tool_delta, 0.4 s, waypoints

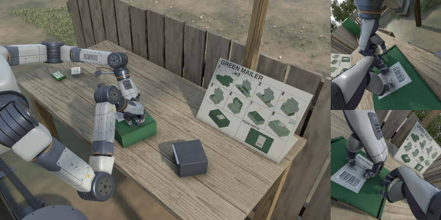R -135 861 953, 0 100 0, 85 0 53, 14, tips 15 32 124, 23 61 125, 7 61 125, -10 40 66, -21 39 60. L -176 867 1044, -5 100 -3, -53 0 85, 34, tips 15 -22 124, 24 -71 125, 6 -71 124, -9 -40 66, -21 -39 60. Base. Camera 956, 0 64 77, 100 1 0

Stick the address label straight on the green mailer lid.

R500501501500500500501t500499500i500501500m501500501r500500500l500500500 L517501490500501500499t500499500i500500500m500499502r500500499l500500500
